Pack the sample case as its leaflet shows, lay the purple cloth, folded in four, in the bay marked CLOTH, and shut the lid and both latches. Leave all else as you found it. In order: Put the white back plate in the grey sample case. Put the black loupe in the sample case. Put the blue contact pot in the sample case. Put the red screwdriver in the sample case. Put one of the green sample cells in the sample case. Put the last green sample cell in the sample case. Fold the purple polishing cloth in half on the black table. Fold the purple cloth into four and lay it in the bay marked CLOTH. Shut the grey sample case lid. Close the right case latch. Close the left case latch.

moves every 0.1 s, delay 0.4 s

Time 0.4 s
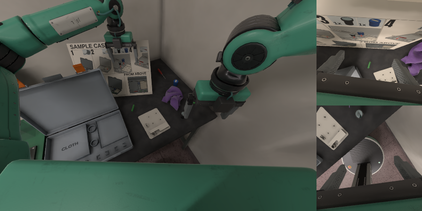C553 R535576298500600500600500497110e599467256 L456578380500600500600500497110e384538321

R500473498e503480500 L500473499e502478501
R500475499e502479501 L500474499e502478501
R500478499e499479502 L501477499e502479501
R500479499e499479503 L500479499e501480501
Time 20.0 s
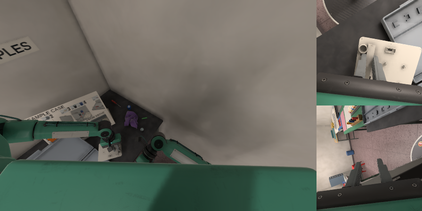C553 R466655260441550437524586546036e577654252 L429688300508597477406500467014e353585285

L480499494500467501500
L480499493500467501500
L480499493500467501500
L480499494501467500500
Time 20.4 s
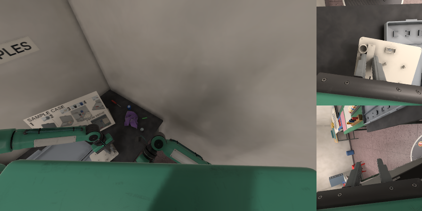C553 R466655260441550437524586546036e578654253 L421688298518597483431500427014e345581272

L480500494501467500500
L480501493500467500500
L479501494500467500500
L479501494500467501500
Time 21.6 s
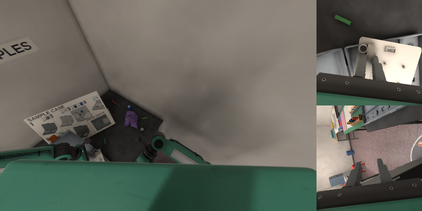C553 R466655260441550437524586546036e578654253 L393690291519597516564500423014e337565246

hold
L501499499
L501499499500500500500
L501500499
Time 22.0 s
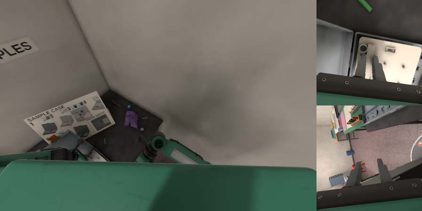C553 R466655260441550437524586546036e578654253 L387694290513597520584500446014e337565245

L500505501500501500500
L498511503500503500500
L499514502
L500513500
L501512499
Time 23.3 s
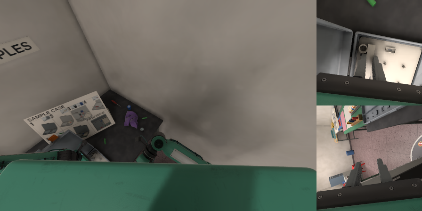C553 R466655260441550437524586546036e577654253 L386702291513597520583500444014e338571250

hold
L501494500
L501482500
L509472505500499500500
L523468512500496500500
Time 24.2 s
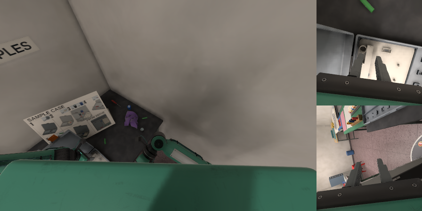C553 R466654260441550437524586546036e578654253 L389695292513597520584500445028e337567248

L557495534501490500500
L557497533500490500500e524538545
L557499533500489500500e530538547
L558500534501489500500e535538546
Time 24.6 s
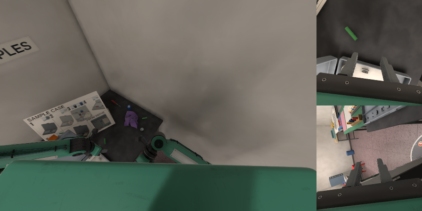C553 R466654260441550437524586546036e578654253 L409689305510597522590500457052e339575255

L557503534501490500500e539537543
L557504534501490500500e544536542
L555506532501490500500e546533538
L552506530501490500500e547529534
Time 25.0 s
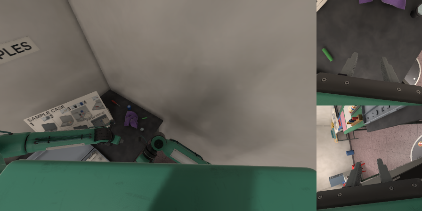C553 R466655260441550437524586546036e577654253 L432688319507597524596500471052e349591273

L543506525501492500500
L532504519500495500500
L519502511500497500500
L508500504
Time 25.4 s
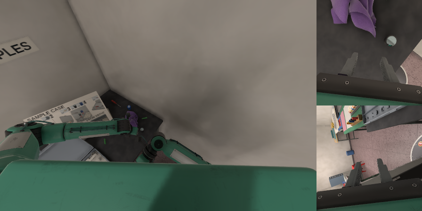C553 R466655259441550437524586546036e577654252 L455690333504597525599500486052e367606290

hold
L500499499
hold
hold
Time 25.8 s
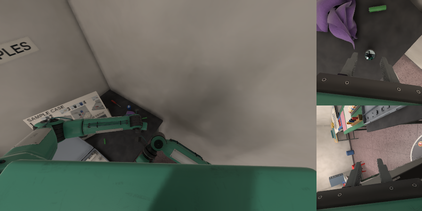C553 R466654259441550437524586546036e577654252 L466692340501597525600500493052e380613299

hold
L500499499
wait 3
L501507503
L501515507
L500519505
L500516501
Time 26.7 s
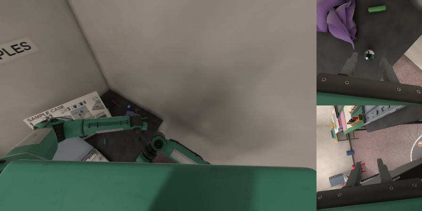C553 R466655259441550437524586546036e577654252 L467692340502597526600500493052e380613299

L501510499
L501503499
hold
L500499499500500500460
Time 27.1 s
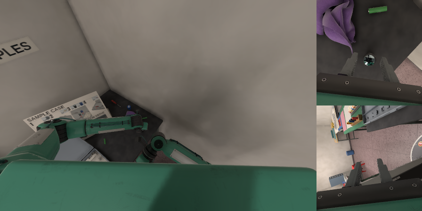C553 R466655259441550437524586546036e577654252 L467697342502597525600500493052e382615299

L501499499500500500460
L501499499501500500460
L501499499501500500469
L500499499
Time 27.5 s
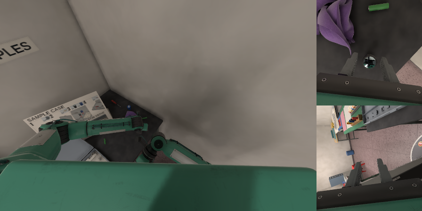C553 R466654259441550437524586546036e577654252 L467700342502597525600500493052e383616298

hold
hold
hold
L501487499e498493505
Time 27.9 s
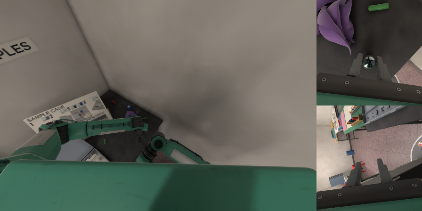C553 R466655259441550437524586546036e577654252 L467700342502597526600500493030e383617298

L499474498500499500500
L491465489500496500500
L481465478500492500500
L469474465500488500500
L460486456500485501500e465489470
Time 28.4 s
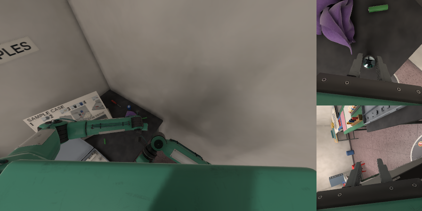C553 R466655259441550437524586546036e577654252 L467697342502596526600500493030e382616298

L455494451499483501500e464488465
L455495450499482500500e465486462
L456496450500482500500e466484460
L456496451500483501500
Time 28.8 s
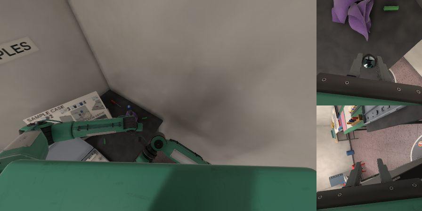C553 R466654259441550437524586546036e577654252 L457685332499597526600500506030e373610294

L456498451500483501500
L456499450500482500500
L456500450500482500500
L456501451500483501500
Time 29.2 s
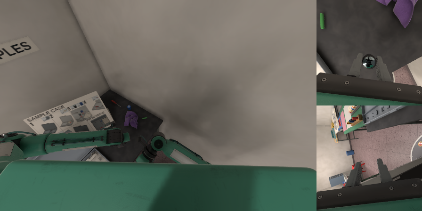C553 R466654260441550437524586546036e577654253 L438683312492597525595500531030e358604278

L456502450500483501500
L456503450500483500500
L455504450500483500500
L458505452499483500500
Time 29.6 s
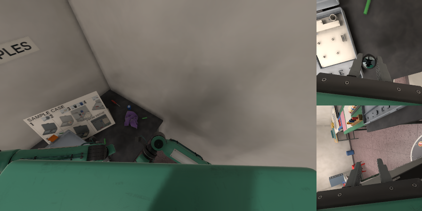C553 R466654260441550437524586546036e577654253 L419683292486597522584500554030e346594261

L462508456499484501500
L469510464500487501500
L481516478500493500500
L493519490500497500500
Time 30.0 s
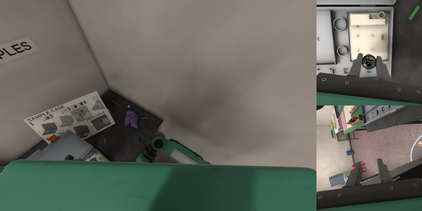C553 R466654260441550437524586546036e578654253 L401685271481597518568500573030e339578247

L499513497
hold
hold
hold
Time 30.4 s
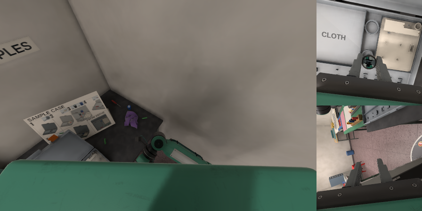C553 R466655260441550437524586546036e578654253 L389691259479597514556500583030e337570243

hold
L500502500497500495500
L499504500493500490500
L498504500492500488500
L500504500493500489500
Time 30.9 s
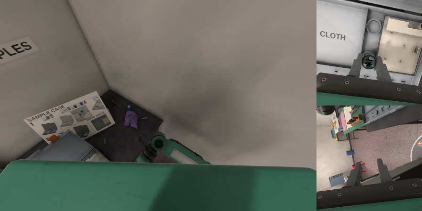C553 R466655260441550437524586546036e578654253 L389693259478597514556500583030e338573243

L500505500496500493500
L501505501
L500504501501500501500
L499502501503500504500
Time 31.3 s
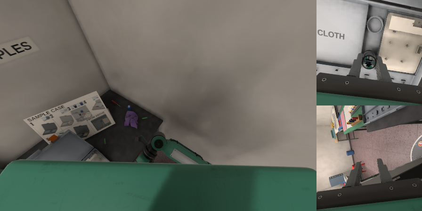C553 R466655260441550437524586546036e578654253 L389695259491599505556500583030e337568243

L500502499505500509500
L501503498507500512500
L502504498507500511500e503520505
L503504498505500507500
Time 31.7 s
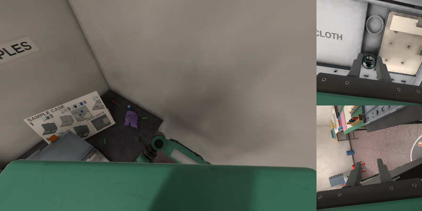C553 R466654260441550437524586546036e578654253 L388697259494600504556500583030e337568243

L503502499503500504500
hold
hold
L501501499500500499512
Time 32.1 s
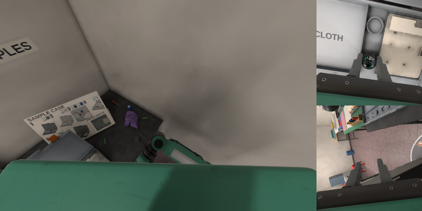C553 R466655260441550437524586546036e578654253 L389699259481597513556500583030e338575244

hold
hold
hold
L501497499
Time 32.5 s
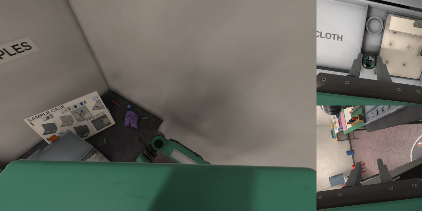C553 R466655260441550437524586546036e578654253 L389699259478596514556501583032e339578245

L501487499
L502475501500501500500
L506468514500505500500
L510467530500510500510
L515477546500515500500
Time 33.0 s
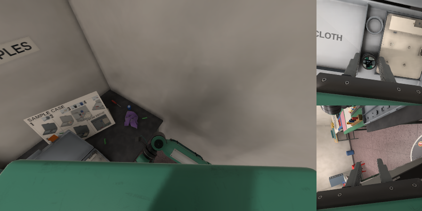C553 R466655260441550437524586546036e578654253 L389699259479597514556500583042e339578245

L519488557500518500500
L521494563500520500500
L521495563500521500500
L521496563501521500500
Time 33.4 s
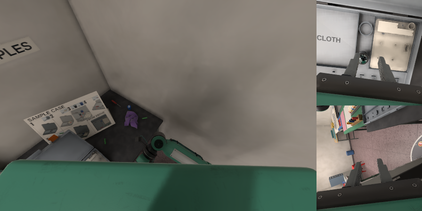C553 R466655260441550437524586546036e578654253 L391688265480597516562500579045e337569244

L521496562501520500500e508519527
L521496563500521500500
L521497563500521500500
L521499562500521499500
